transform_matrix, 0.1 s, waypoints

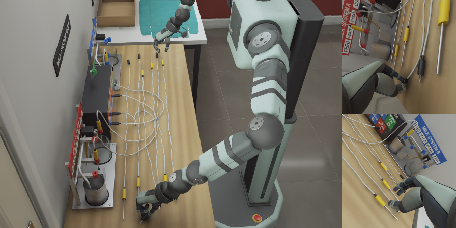R 370 -375 81, -1 -3 -100, 100 6 -1, 22, tips 13 22 105, 20 57 105, 5 56 105, -8 34 55. L 468 485 13, 16 29 -94, -90 44 -2, 0, tips 11 -29 104, 13 -47 105, 5 -37 55, -9 -32 50. Base. Camera 437 1113 1039, -6 -73 -68, -100 7 1
right matrix: -0.060 0.998 -0.007 0.370 0.998 0.060 -0.026 -0.375 -0.025 -0.009 -1.000 0.081; gripper: 0.022; thumb: 0.013 0.022 0.105; index: 0.020 0.057 0.105; middle: 0.005 0.056 0.105; ring: -0.008 0.034 0.055
left matrix: -0.408 -0.899 0.161 0.468 -0.849 0.438 0.294 0.485 -0.335 -0.017 -0.942 0.013; gripper: 0.000; thumb: 0.011 -0.029 0.104; index: 0.013 -0.047 0.105; middle: 0.005 -0.037 0.055; ring: -0.009 -0.032 0.050
base: 0.000 0.000 0.000

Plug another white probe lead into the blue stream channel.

right matrix: -0.060 0.998 -0.008 0.370 0.998 0.060 -0.026 -0.375 -0.026 -0.009 -1.000 0.082; thumb: 0.013 0.022 0.104; index: 0.021 0.057 0.105; middle: 0.006 0.057 0.105
left matrix: -0.399 -0.904 0.157 0.469 -0.853 0.428 0.297 0.479 -0.336 -0.015 -0.942 0.050; thumb: 0.016 -0.043 0.099; index: 0.016 -0.034 0.100; middle: 0.005 -0.036 0.055
base: 0.001 -0.001 0.000
